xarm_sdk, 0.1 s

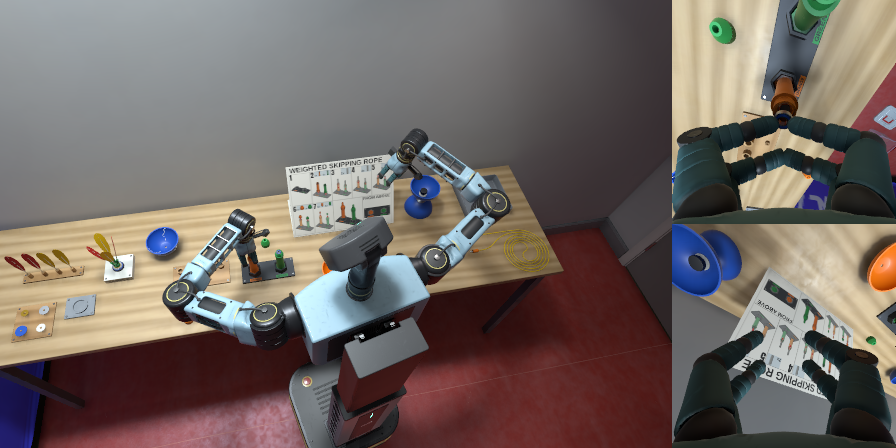R 492 -346 322, 24 10 -97, -39 92 0, 42, tips 19 -29 131, 19 29 131, -19 29 131, -19 -29 131. L 466 221 143, 0 8 -100, -100 -6 0, 7, tips 19 11 108, 19 -13 109, -19 -5 108, -19 5 108. Base. Camera -336 275 1541, 49 -25 -84, -39 -92 4
right.set_servo_cartesian([492.3, -345.7, 321.7, -179.7, 15.1, -156.9])
right.set_gripper_position(319)
right.move_thumb(18.9, -28.9, 131.3)
right.move_index(18.6, 29.2, 130.9)
right.move_middle(-18.6, 28.9, 130.7)
right.move_ring(-18.6, -29.3, 130.6)
left.set_servo_cartesian([465.6, 221.1, 142.7, -179.8, 4.4, -86.6])
left.set_gripper_position(54)
left.move_thumb(18.6, 10.7, 108.0)
left.move_index(18.6, -12.5, 109.1)
left.move_middle(-18.6, -5.1, 107.8)
left.move_ring(-18.6, 5.4, 108.2)
base.move(0.0, 0.0, 0.0)

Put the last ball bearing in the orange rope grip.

right.set_servo_cartesian([492.1, -345.4, 321.8, -179.7, 15.1, -156.9])
right.set_gripper_position(317)
right.move_index(18.6, 29.0, 130.8)
right.move_middle(-18.6, 28.7, 130.7)
left.set_servo_cartesian([465.3, 220.1, 139.7, -180.0, 3.9, -87.0])
left.set_gripper_position(0)
left.move_thumb(18.5, 5.1, 103.9)
left.move_index(18.6, -1.9, 101.4)
left.move_middle(-18.6, 3.7, 100.7)
left.move_ring(-18.6, -3.8, 101.0)
base.move(0.0, 0.1, 0.0)
